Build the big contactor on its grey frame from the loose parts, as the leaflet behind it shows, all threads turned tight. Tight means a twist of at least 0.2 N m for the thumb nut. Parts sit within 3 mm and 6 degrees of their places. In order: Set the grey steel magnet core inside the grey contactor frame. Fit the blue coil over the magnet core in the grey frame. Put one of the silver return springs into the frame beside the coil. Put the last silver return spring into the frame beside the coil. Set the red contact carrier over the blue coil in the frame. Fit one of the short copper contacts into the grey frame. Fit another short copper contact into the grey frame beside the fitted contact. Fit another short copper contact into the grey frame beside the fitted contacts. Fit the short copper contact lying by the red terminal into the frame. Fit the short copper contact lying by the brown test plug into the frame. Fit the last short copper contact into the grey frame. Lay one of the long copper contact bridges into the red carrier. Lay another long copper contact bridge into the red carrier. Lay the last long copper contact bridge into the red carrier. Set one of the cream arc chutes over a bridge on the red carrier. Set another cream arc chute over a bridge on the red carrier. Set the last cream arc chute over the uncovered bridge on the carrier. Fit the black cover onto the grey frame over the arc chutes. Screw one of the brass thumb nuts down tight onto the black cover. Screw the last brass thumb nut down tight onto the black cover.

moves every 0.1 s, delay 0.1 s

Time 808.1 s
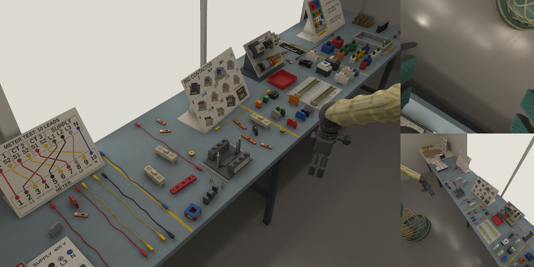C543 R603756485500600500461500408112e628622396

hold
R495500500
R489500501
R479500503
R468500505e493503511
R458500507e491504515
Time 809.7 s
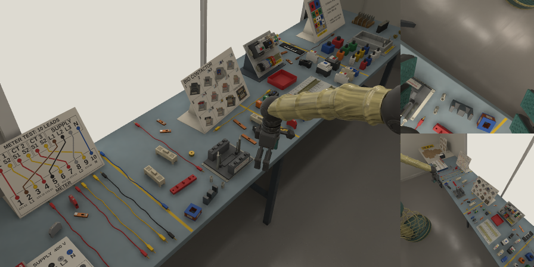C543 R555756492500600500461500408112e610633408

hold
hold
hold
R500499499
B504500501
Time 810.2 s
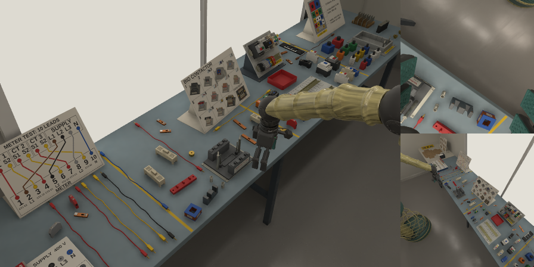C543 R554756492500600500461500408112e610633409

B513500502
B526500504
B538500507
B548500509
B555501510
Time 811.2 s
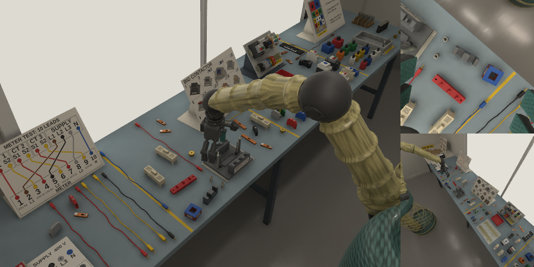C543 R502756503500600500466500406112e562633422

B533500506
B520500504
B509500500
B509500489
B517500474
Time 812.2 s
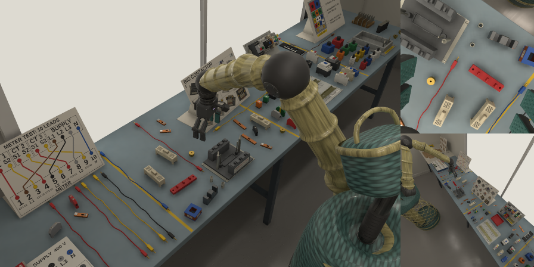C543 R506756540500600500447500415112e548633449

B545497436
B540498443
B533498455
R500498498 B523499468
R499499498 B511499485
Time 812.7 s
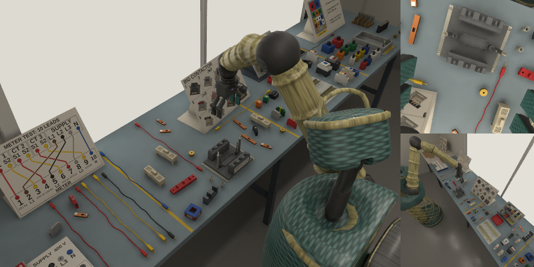C543 R524756568500600500432500427112e548633470

R498499497
hold
hold
hold
hold
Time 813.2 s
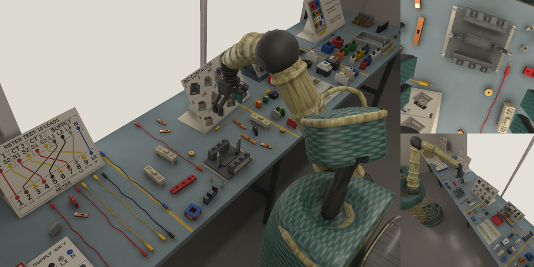C543 R524756569500600500431500427112e547633471

hold
hold
hold
hold
R497500492500502500478 B500500500
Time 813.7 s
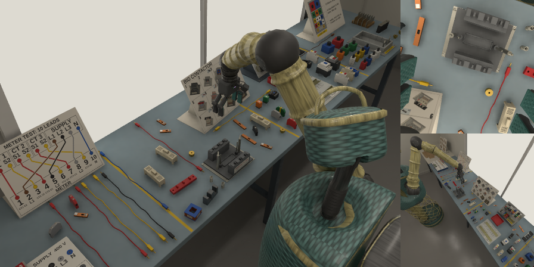C543 R524756569500600500431500427112e547633471

R494499481500505500500
R490499468500509500500e505491479
R486499458500513500500e517485479
R483501449500518500500e522482475
R481503442500523500500e522484473
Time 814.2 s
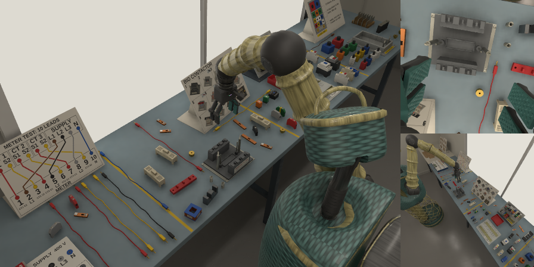C543 R519757550500600501418500443090e552628459

R479506438499527500500e519486474
R479511437499530500500e515490477
R480518440499531500500e510493483
R481525443499531501500e505497491
R482534448499531501500e499500502
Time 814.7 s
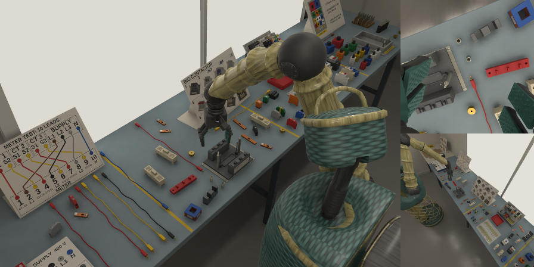C543 R508765517501600501400501495090e558623447

R484542454499531501500e492505513
R487548464499528501500e486510526
R491551473499525501500e482514535
R494548482499521501500e478517533
R496543489499516501500e475519524
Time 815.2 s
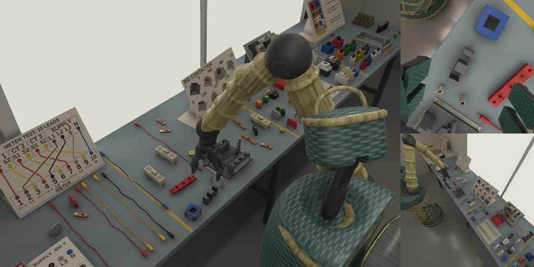C543 R502790500500600501410500544090e549629458

R498535494499510500500e479518522
R500528497500506500500e486515523
R500520499500503501500e491511518
R500513500
R500506499
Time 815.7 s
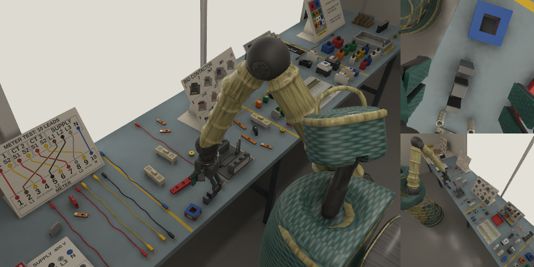C543 R502804498500600500416500554090e541636467

hold
hold
hold
R504504505500501500460
R508509510500501500460
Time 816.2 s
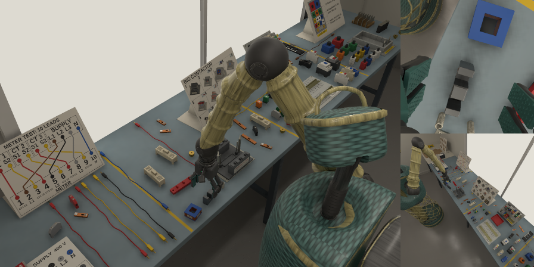C543 R502805498500600500416500554090e540637468

R512516514500501500460
R513521514500501500460
R508523509500501500481
R503523503
R500518499
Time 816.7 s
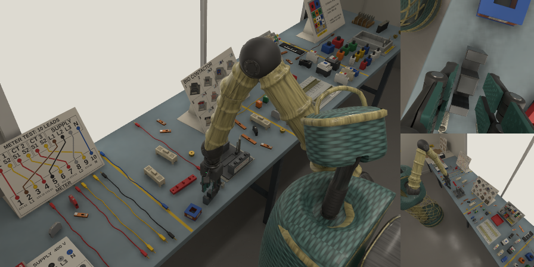C543 R507816504500600500417500555034e536644480

R500512499
R500506500
hold
hold
R500500499500500500482
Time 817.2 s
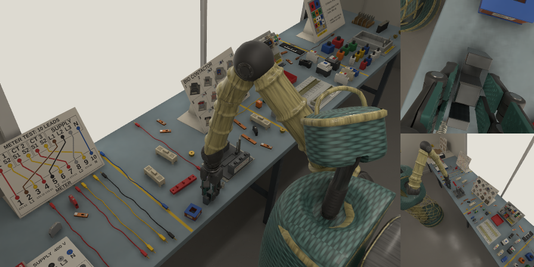C543 R507819504500600500417500555034e534646481

hold
hold
hold
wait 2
R500492500
R500482500
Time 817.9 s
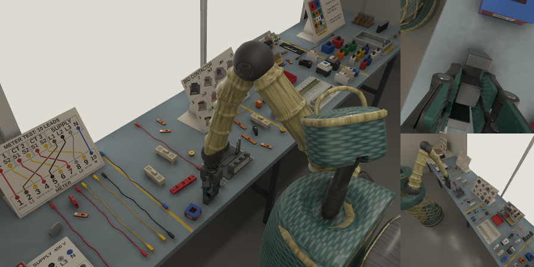C543 R507819504500600500417500555024e535646481

R500468500
R501456500
R502447504
R504445510500501499500e535470474
R509450523500503499500
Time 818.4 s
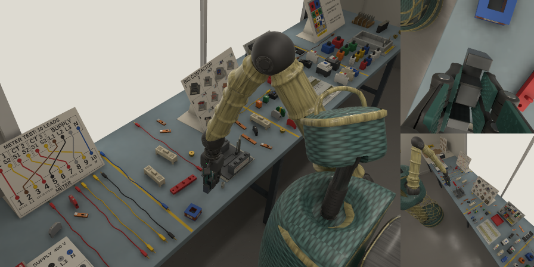C543 R508795506500600500417500556024e549631468

R514459535500505500500
R519471547500507500500
R522482555500508500500
R522491557500507500500
R523497558501506500500
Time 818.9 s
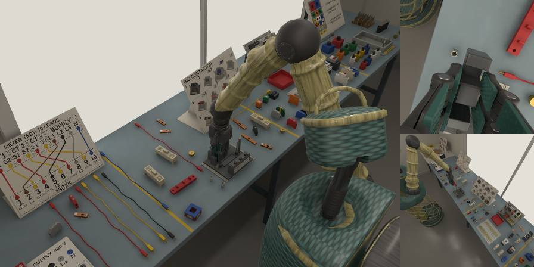C543 R518782531500600499424500565024e561627476

R522502555501504499500
R520505550
R517512541e506513535
R513518531
R507522518
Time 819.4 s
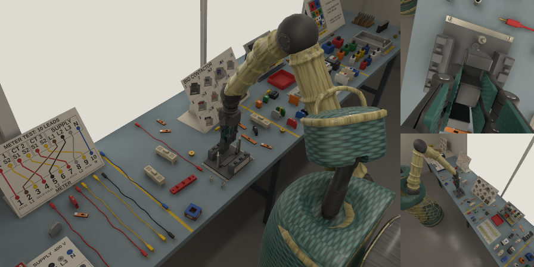C543 R527787556500600499427501568024e565633494

R503522507
R500517501
R500511499
hold
R501500499
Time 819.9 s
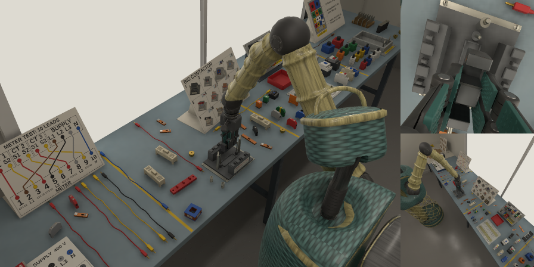C543 R528795558500600500427500568024e562638500

hold
hold
R500507500
R500516500
R500523499
R500526499
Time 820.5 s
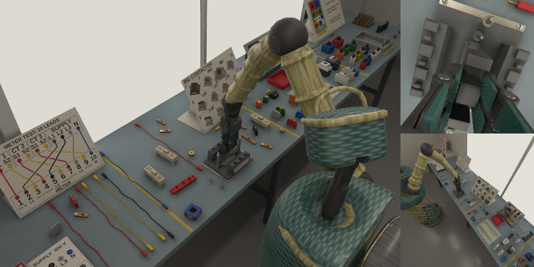C543 R528800558500600500427500568024e559641504

R500526499
R500524499
R500518499
R500512499
R500507499
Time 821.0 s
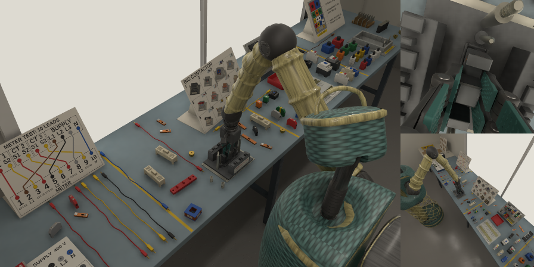C543 R528814558500600500427500568024e555649511

R500505499
R500502500
hold
hold
R500501500500500500510
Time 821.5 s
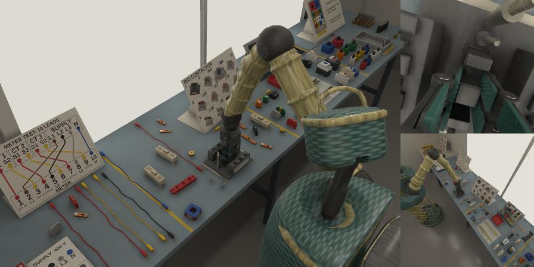C543 R528816557500600500427500568024e554650512

R500501500500500500507
hold
hold
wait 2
R500491499
R500481499
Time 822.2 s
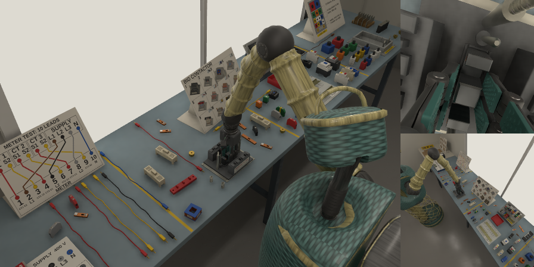C543 R528816557500600500427500568031e555650512

R500467499
R500459499
R499457500e517475477
R499461499e516478479
R497468495e510482478
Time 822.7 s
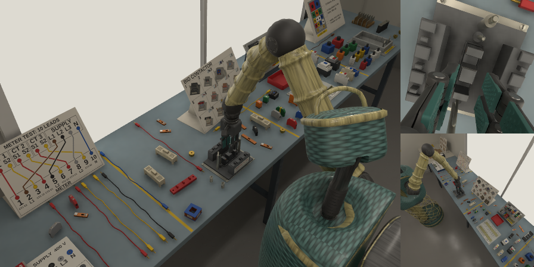C543 R528797557500600500427500568031e562637500

R495475491e507486480
R496486493e512491494
R498495498e519496510
Re523499517
Re524501518
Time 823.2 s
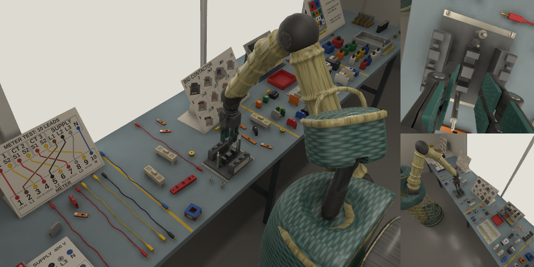C543 R527788555500600500427500568031e570633499

Re524501518
Re524502518
R500500499e524503518
Re524504518
Re524505519
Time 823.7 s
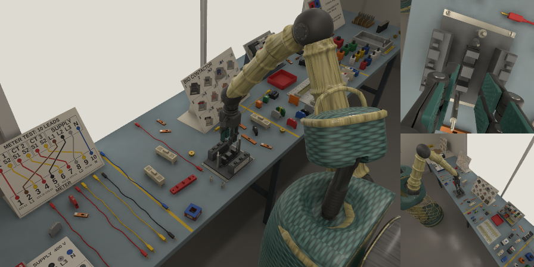C543 R527788555500600500427500568031e583634509

Re525506519
Re525507519
Re526509520
R497499494500500501540e521507515
R487494477500499501540e503498498
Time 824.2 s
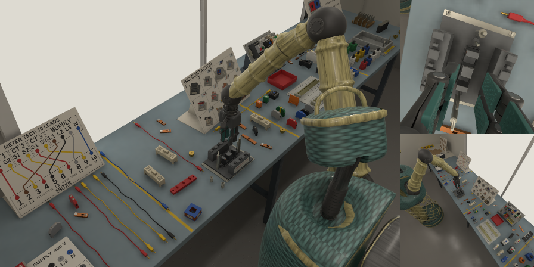C543 R527788554500600500427500568031e596638519

R476490460500498500540e486490482
R469492447500497499540e476489478
R467496442500497500534e475492480
R468499443500496501500e472493479
R469500444499496501500e470494476
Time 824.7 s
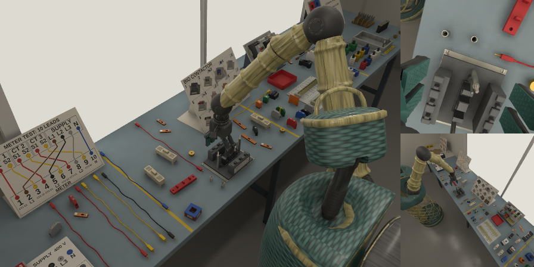C543 R513785530500600501424500565105e584633507

R467500442499496500500e469495475
R466500441499495500500e469497475
R467502442499495500500e468498474
R469505444499496501500e467501474
R470510446499496501500e465504476
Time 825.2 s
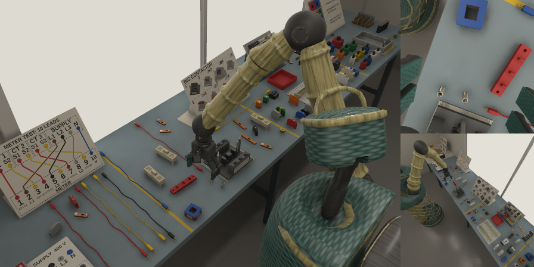C543 R496786499501600501419500558105e565631491

R472515452499496500500e464508478
R477522462499497500500e464512483
R484527472499498501500e467515488
R491527483499498501500e472514493
R495524492e478514497
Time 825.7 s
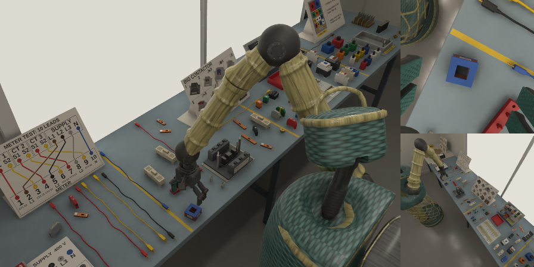C543 R484797477500600500415500553105e546637481

R497518497e485510500
R500512499e491507501
R500505501e496503501
Re499501500
R500500500
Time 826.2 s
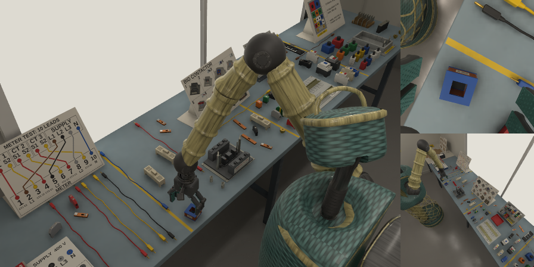C543 R483804476500600500415500553105e541641481

hold
R501501500500500500460
R504505504500500500460
R508510508500500500460
R511515511500500500474
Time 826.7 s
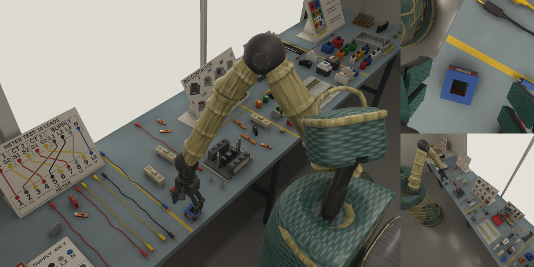C543 R485806478500600500415500553064e541642482

R512519512
R509522509e487513506
R505524505e484515504
R501522502e483514500
R500518500501499500500e485512498
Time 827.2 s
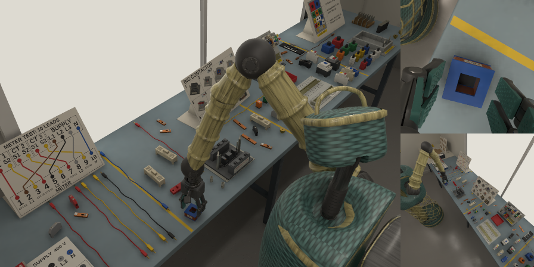C543 R489818482500600499415500553063e534648485

R500513500e488509497
R501509500e492507498
R500504500e497503499
Re499501499
hold
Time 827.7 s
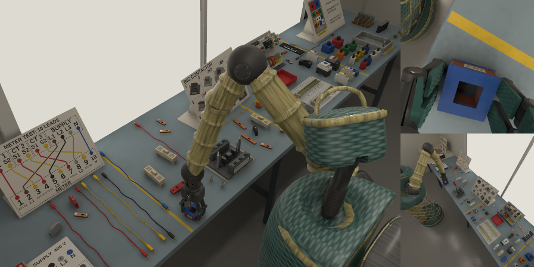C543 R489822482500600500415500552063e530651484

R500500500500500500483
R500500500
hold
hold
hold
hold
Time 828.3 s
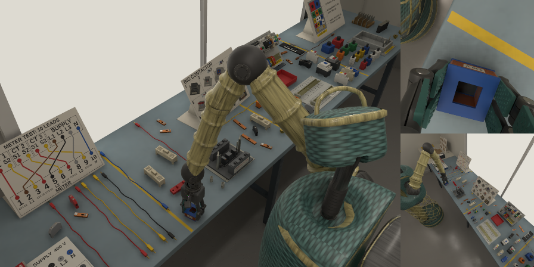C543 R489822482500600500415500552054e530651484

R500491500
R500482500
R500470500
R501460500
R502449503
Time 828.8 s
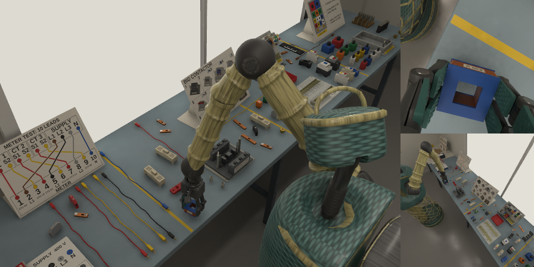C543 R489811482500600500415500552054e540643484

R505445508500501500500e550470510
R511450519499502500500e552476516
R516459531499503500500e550482519
R522470542500505500500e546489523
R526480550500506499500e541494524
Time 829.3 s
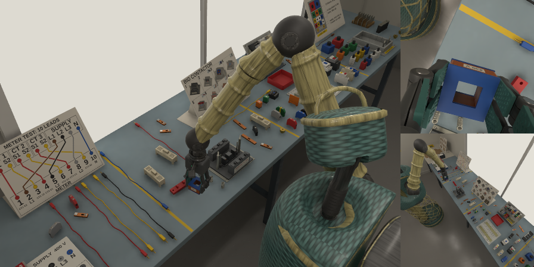C543 R496786495500600500417500556054e567631492

R529490553500506499500e535499524
R529496555501507500500e531502523
R529500555501507500500e528504523
R530500555501506499500e527506523
R530500555501505499500e527507523
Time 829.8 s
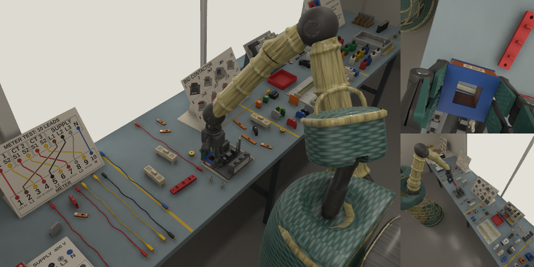C543 R511784525500600499424500565054e585632507

R529501555501504500500
R529502552501503500500
R526505548e522512522
R522511541
R517519533
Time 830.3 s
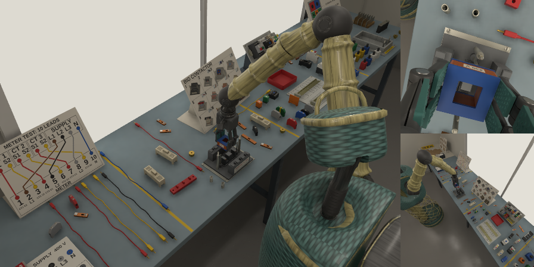C543 R525786551499600500427500569054e598638519

R510527520
R504531509e484516515
R501530502e483515513
R500525499
R500517499500500500500
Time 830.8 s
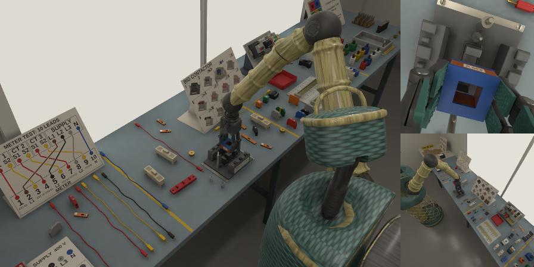C543 R528802557500600500427500569054e592646527

R500510499
R500504499
hold
hold
hold
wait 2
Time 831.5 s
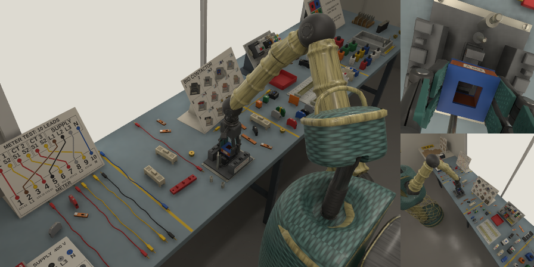C543 R528805557500600500427500569054e590648528

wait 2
R500504499
R500509499
R500510500
R500509500
R501512499
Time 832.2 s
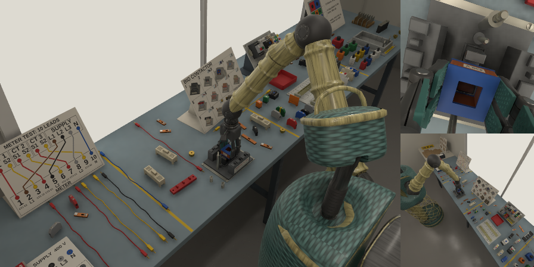C543 R528809557500600500427500569054e587650529

R500514499
R500513500e493509506
R500510500e496508506
R500505500
hold
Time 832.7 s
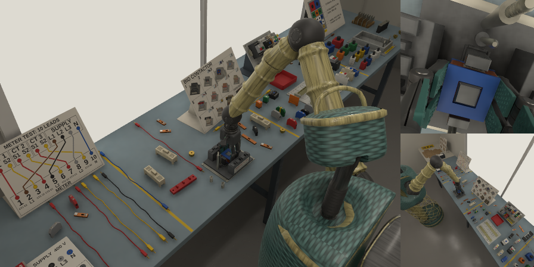C543 R528815557500600500427500569054e583653532

R500499499
hold
R500500499500500500510
R500500500500500500507
hold
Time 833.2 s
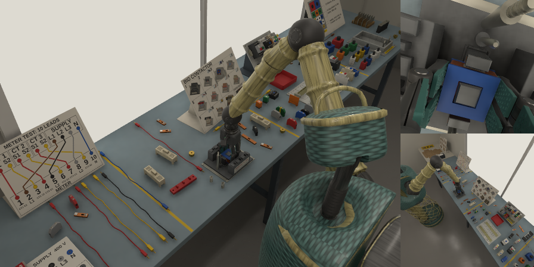C543 R528815557500600500427500569060e583653532

hold
hold
hold
R500491499
R500480499
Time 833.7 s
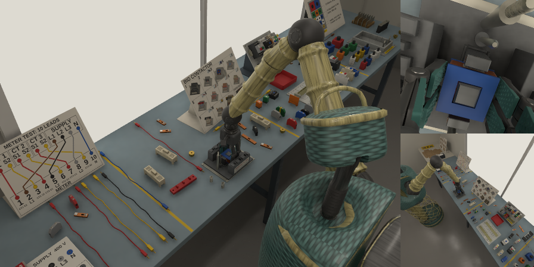C543 R528815557500600500427500569060e584653531

R500466499
R500458499e527479486
R500456500e529480486
R499460499500500499529e525482486
R493467491e513485485
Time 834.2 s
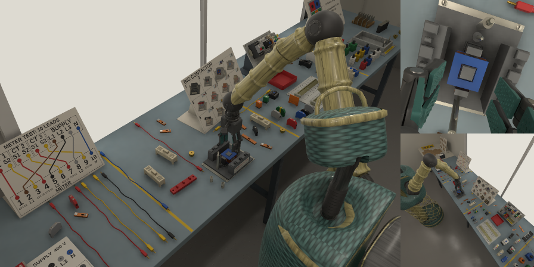C543 R528793557500600500427500569062e597642524

R485475481500499500500e501487484
R474484468500498500500e486488482
R466492457500497500500e473490481
R463502453500496500500e465495481
R465511454499496500500e461500484
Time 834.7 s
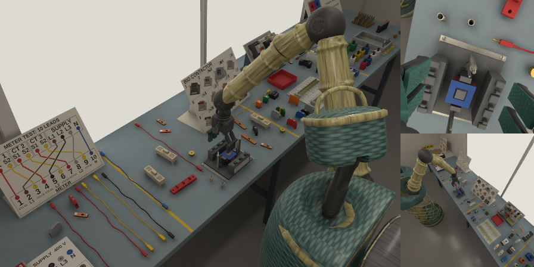C543 R514786539500600501424499566090e587636514

R471521463499497500500e460506491
R479527473499497501500e463510497
R487530483e470513502
R494527491500499500500e477514505
R498521496500499500500e484511505
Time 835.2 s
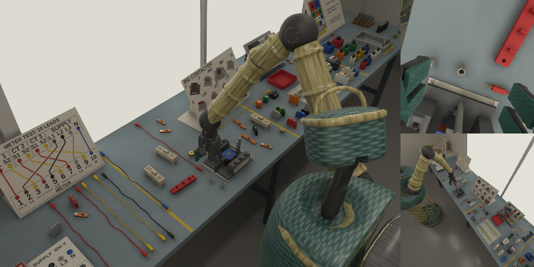C543 R505800525501600500422500562090e568641511

R499514499
hold
R500501500
hold
hold
R500502501500497500460
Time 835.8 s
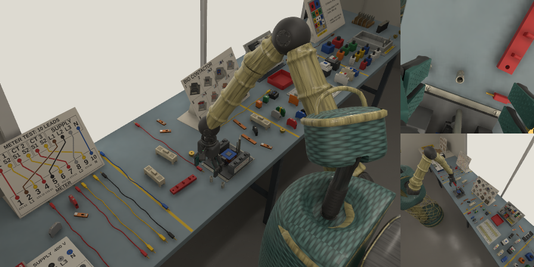C543 R504804525500600500421500562090e566643512

R500504502500492500460
R501505503500484500460
R501505503500478500460
R500504503500472500475e514511521
R500504503500468500500e517513524
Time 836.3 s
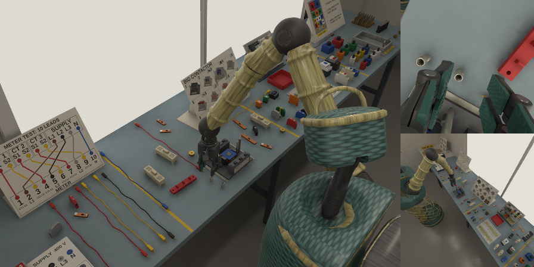C543 R504806526500600500407500538025e569647519

R501505503500466501500e516514524
R501505503500465501500e516514523
R500504503500466500500e515515522
R500505502501466500500e515516522
R500505502501467500500
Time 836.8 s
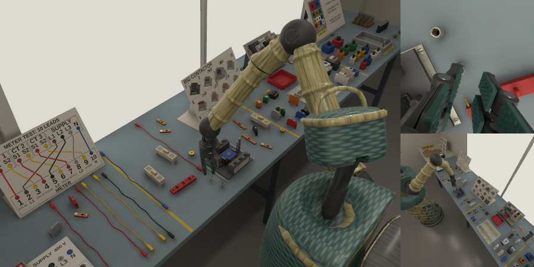C543 R505809528500600500403500474023e578655532

R501505502500469500500
R500505502500474500500
R500506502500480500500e508512512
R500507501500488500500e504510509
R500508500500495500500e499507505
